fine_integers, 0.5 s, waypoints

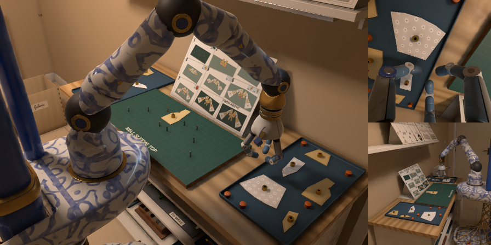R 463 -269 71, 0 -1 -100, 18 98 -1, 27, tips 0 -21 133, 18 11 133, -19 11 133. Base. Camera -213 -680 693, 55 63 -55, 75 -66 0
46284,-26850,7101,-2806,-31253,110,2651,0,-2125,13293,1822,1069,13277,-1861,1054,13279,0,0,0

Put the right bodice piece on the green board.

52450,-43140,5279,-9981,-29805,197,2677,0,-2120,13300,1834,1086,13290,-1936,1122,13290,1,3,0
